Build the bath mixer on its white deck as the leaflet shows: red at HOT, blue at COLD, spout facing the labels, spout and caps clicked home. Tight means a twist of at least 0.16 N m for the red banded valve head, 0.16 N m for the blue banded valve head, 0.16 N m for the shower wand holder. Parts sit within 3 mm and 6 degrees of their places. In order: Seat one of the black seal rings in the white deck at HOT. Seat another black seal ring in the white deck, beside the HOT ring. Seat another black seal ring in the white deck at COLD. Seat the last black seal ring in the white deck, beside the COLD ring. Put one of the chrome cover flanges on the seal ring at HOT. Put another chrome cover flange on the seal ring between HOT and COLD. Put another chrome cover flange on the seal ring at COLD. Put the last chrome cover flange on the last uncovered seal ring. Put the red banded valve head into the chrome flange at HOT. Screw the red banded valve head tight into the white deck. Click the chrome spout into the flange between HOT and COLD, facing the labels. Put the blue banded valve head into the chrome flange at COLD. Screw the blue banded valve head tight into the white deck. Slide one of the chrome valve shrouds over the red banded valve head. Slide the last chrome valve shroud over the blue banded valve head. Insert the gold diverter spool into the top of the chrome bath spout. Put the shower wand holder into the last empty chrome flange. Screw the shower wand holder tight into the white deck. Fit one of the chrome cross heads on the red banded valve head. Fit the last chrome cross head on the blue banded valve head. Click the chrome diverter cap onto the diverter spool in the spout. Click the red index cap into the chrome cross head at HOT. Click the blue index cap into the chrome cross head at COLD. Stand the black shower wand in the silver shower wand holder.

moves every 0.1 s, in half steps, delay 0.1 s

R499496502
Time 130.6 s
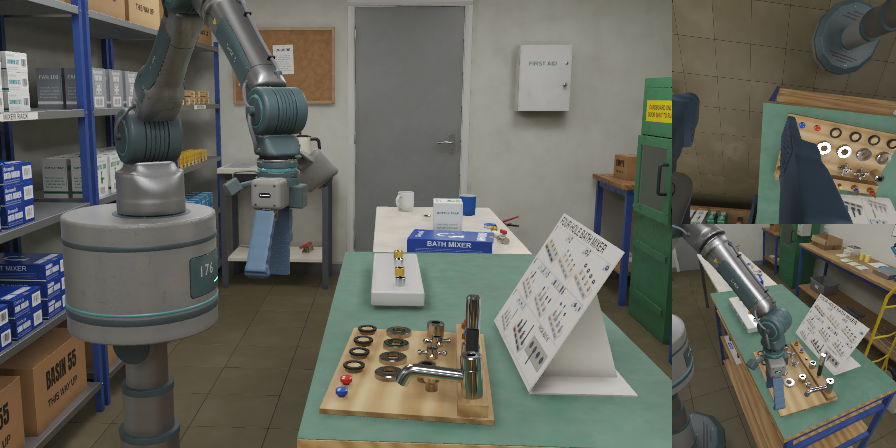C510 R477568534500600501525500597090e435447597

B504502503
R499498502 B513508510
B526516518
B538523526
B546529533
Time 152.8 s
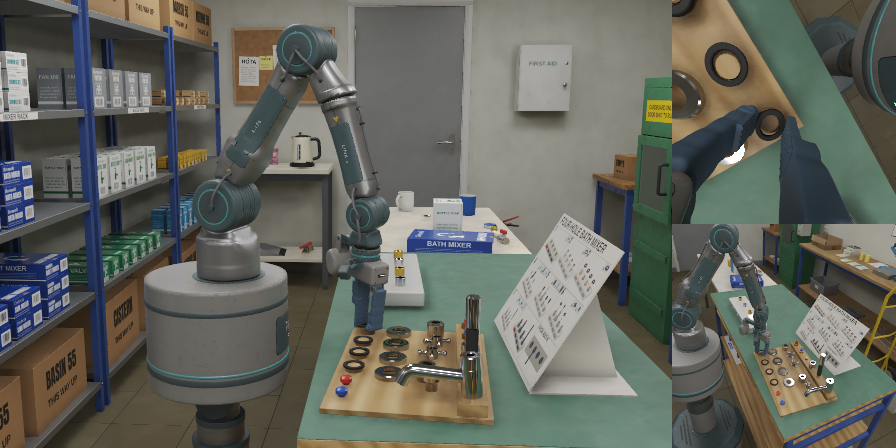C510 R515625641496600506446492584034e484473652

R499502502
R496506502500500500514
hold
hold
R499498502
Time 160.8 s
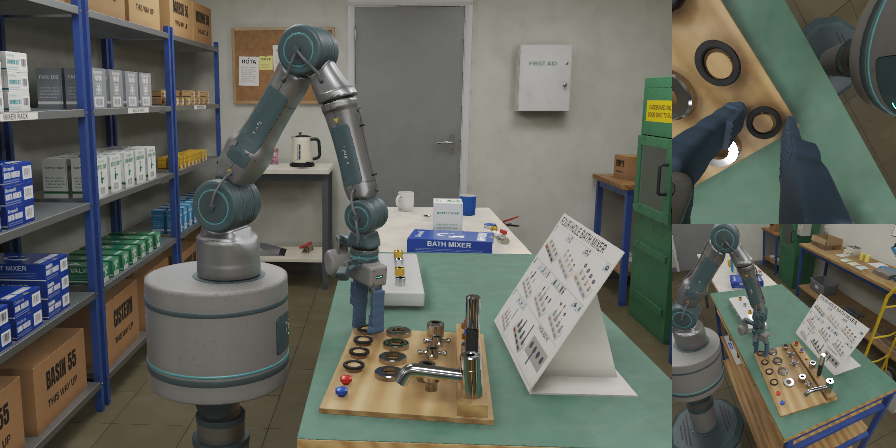C510 R514626643495600507446492584048e486474652

R502500497
hold
R500500500
hold
hold
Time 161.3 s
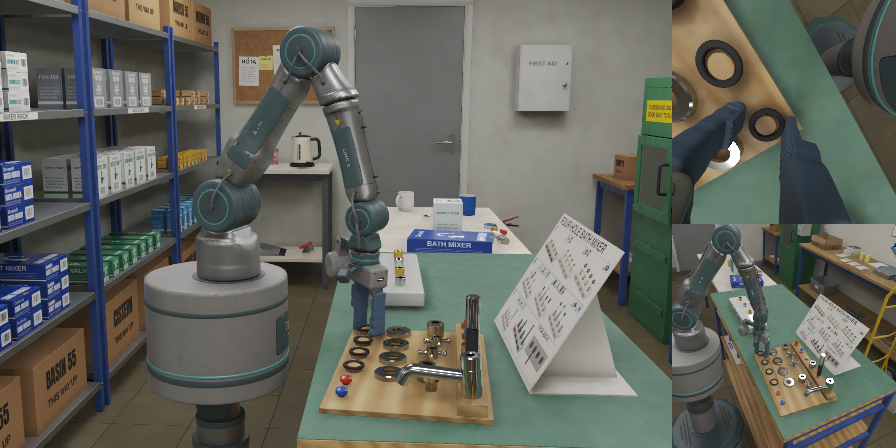C510 R514627642495600507446492584048e486474651

hold
R497498501
hold
R498500499
R500500500501500498487
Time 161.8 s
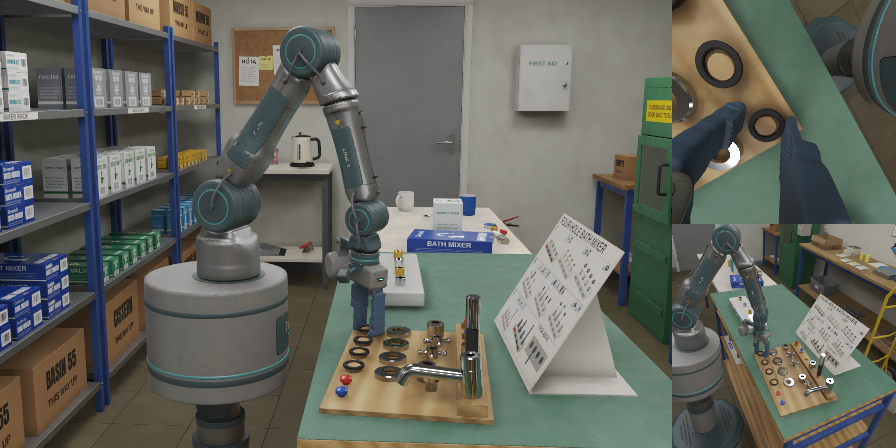C510 R514627642495600507446492584048e486474651

R499500502
hold
hold
hold
R497498501499500502493
R497496501
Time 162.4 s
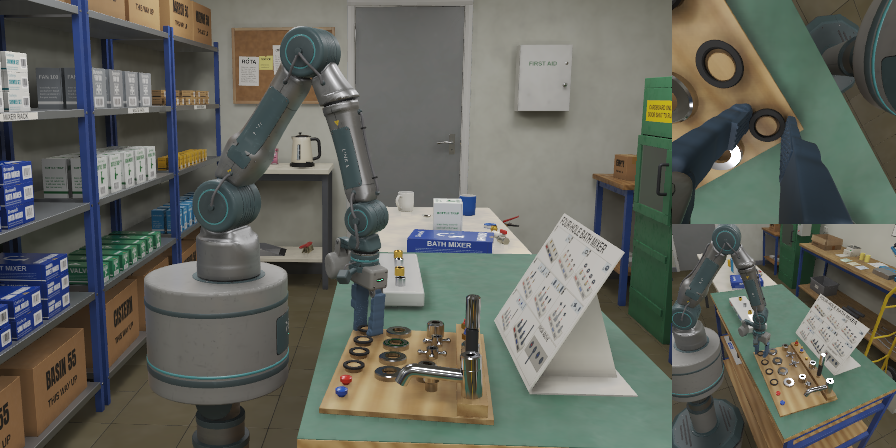C510 R514627642496600507446492584040e486474651

R497494501500500500504
R499492502
R495492504
R495492504
hold
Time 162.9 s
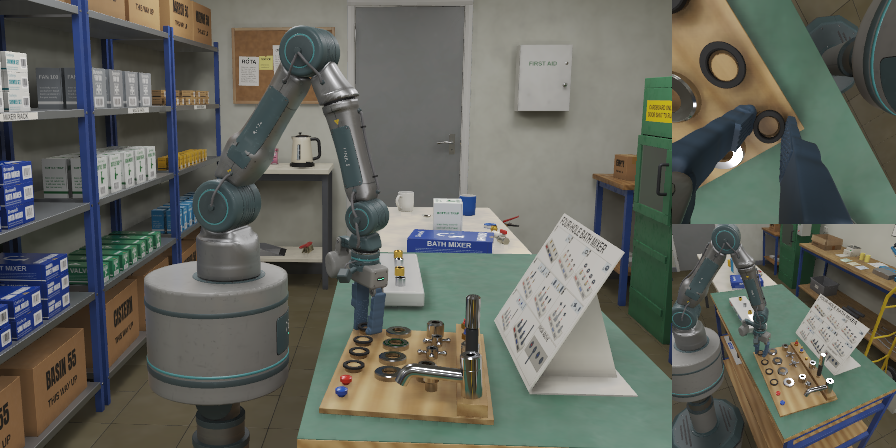C510 R514626642496600507446492584036e485473651

R498496503
R499498502
R499496502
R500492500
hold
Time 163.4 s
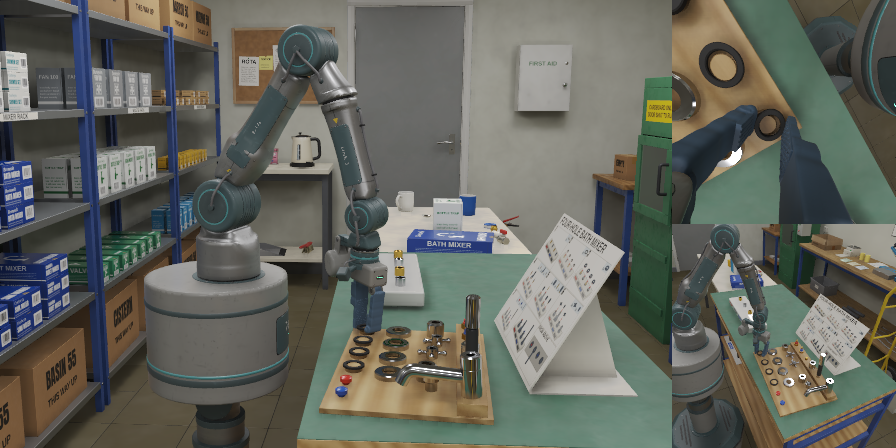C510 R514625642495600507446492584035e485473652

R499494502498500499500
hold
hold
hold
R499500502
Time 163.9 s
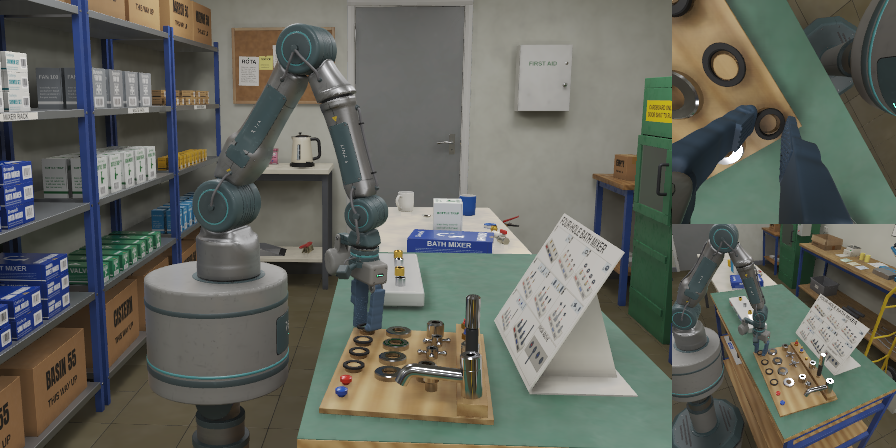C510 R514625642496600506446492584035e484473652

R499502502500500500513
hold
R496498502
hold
R497496501
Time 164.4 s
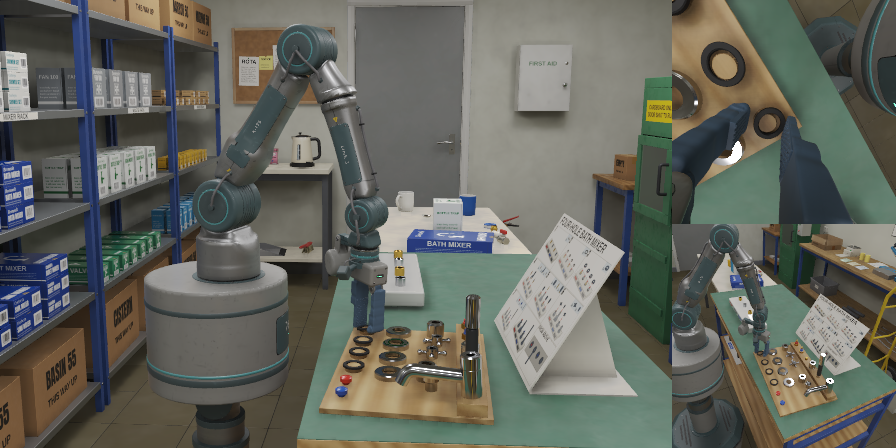C510 R514625642496600506446492584048e484473652

R499484502
R500468500
R507450490
R511442479
R513448475
